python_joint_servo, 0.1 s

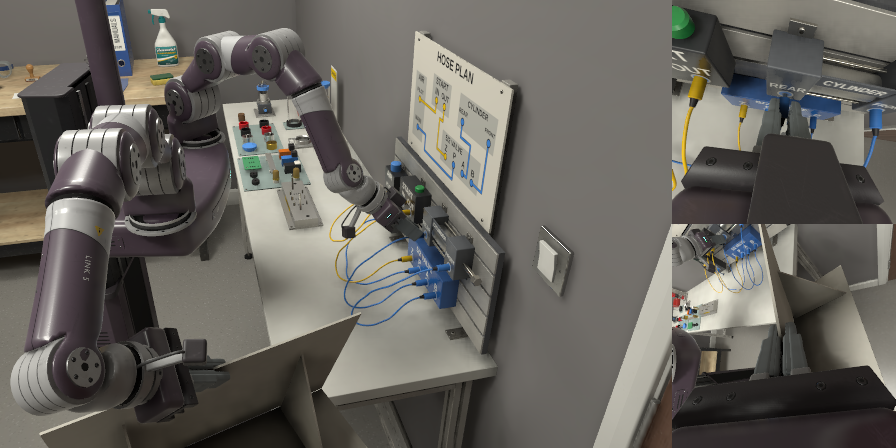R joints 84 50 18 51 -146 -101 -103, 222 -589 309, 49 61 -62, 36 -79 -49, 7. L joints -38 46 22 83 83 -33 -41, 563 -49 189, 71 15 -69, 21 -98 1, 13. Torso joints 820. Base. Camera 367 -1121 847, 2 86 -51, 100 -2 0
right.servo_j([1.470, 0.872, 0.322, 0.882, -2.551, -1.758, -1.791])
right.gripper.move(0.007)
left.servo_j([-0.658, 0.798, 0.383, 1.448, 1.445, -0.585, -0.724])
left.gripper.move(0.013)
torso.move(0.820)
base.move(0.000, 0.000, 0.000)

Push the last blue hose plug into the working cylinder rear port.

right.servo_j([1.469, 0.872, 0.321, 0.882, -2.550, -1.761, -1.788])
right.gripper.move(0.000)
left.servo_j([-0.651, 0.803, 0.384, 1.438, 1.433, -0.587, -0.718])
left.gripper.move(0.000)
